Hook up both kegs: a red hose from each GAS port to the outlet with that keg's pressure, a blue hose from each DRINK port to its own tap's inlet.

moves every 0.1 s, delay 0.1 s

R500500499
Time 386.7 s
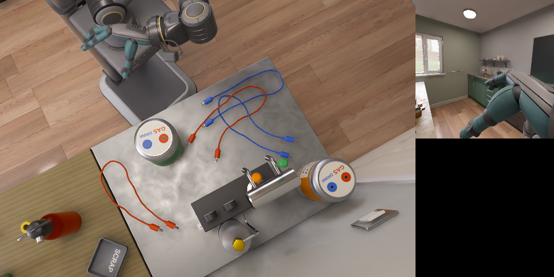C580 R443661320436556447423460550080t513490603i518589604m503590605e470677402

B502502499
B506509495
B512519490
B518529485
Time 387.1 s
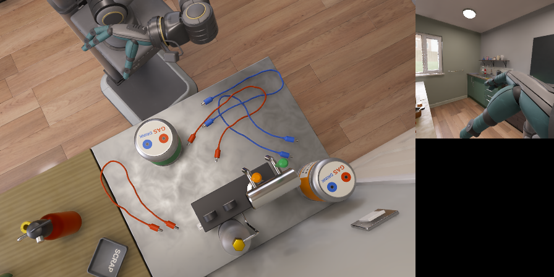C580 R444661320436557448424460551080t513490603i518589604m503590605e471677402

B524537481
B529544476
B533550473
B536556470
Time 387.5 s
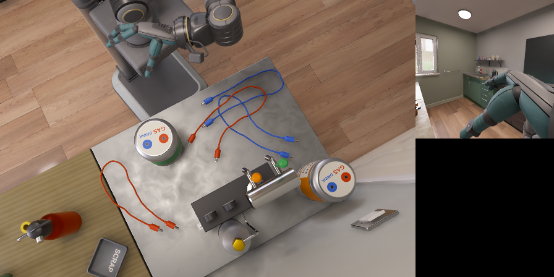C580 R458661322433556452427460555080t513490603i518589604m503590605e487677402

B539559469
B540561467
B541561467
B539560468
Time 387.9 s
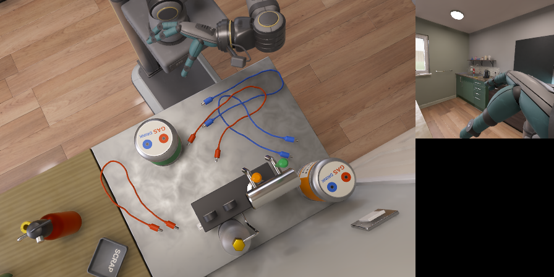C580 R476661322429556457431460560080t513490603i518589604m503590605e514677399

B538557470
B534552472
B531546475
B525539479
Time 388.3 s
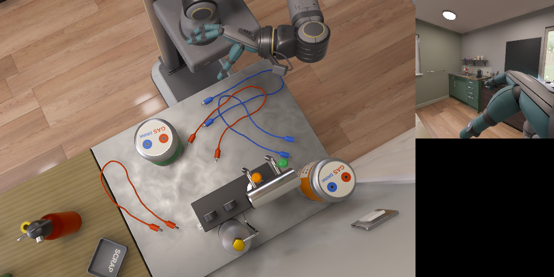C580 R499661321426556464437460567080t513490603i518589604m503590605e541677395

B520531483
B514522488
B508512493
hold
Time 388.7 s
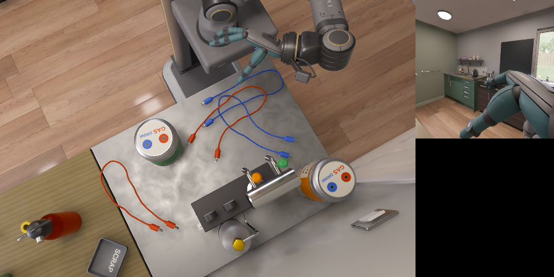C580 R508661319424556467440460569080t513490603i518589604m503590605e556677391

hold
hold
hold
hold
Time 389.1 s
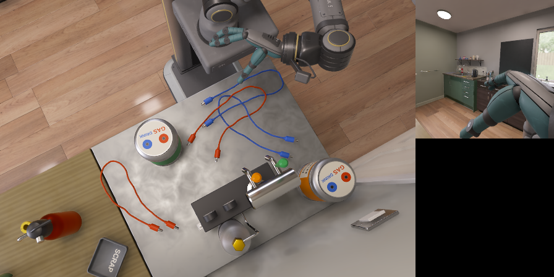C580 R508661319424556467440460569080t513490603i518589604m503590605e557677390

hold
hold
Re505506498
Re514518493
Re521530486
